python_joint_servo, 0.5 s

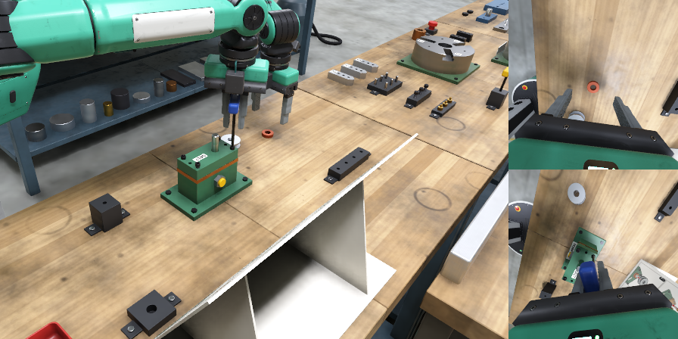R joints 109 -15 -102 49 -65 90 128, 630 188 158, 0 -1 -100, 92 40 0, 17. L joints 116 59 -120 94 102 -81 -73, 604 419 67, 0 0 -100, 97 -23 0, 80. Torso joints 534. Camera 985 -468 580, -34 74 -58, 88 46 7
right.servo_j([1.901, -0.256, -1.788, 0.852, -1.136, 1.566, 2.228])
right.gripper.move(0.017)
left.servo_j([2.018, 1.032, -2.101, 1.638, 1.782, -1.414, -1.277])
left.gripper.move(0.080)
torso.move(0.534)

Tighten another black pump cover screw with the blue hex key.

right.servo_j([1.923, -0.267, -1.733, 0.808, -1.157, 1.629, 1.807])
right.gripper.move(0.000)
left.servo_j([2.018, 1.033, -2.101, 1.639, 1.782, -1.414, -1.277])
